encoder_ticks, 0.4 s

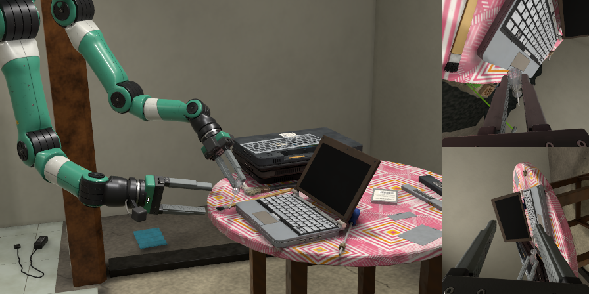R joints 39 4 81 -101 58 20, 446 -300 133, 92 33 -20, -29 24 -93, 60. L joints -18 26 65 31 -49 -102, 504 -62 93, 51 -57 -64, 74 -9 67, 18. Torso joints 241. Base. Camera 641 -1540 621, -12 95 -28, 99 11 -3
2491,2092,2970,902,2708,2277,60,1845,2347,2782,2398,1485,882,18,241,0,0,2048

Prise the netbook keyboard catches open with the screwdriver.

2577,2054,3044,781,2850,2266,60,1853,2331,2834,2386,1486,671,0,241,0,0,2048
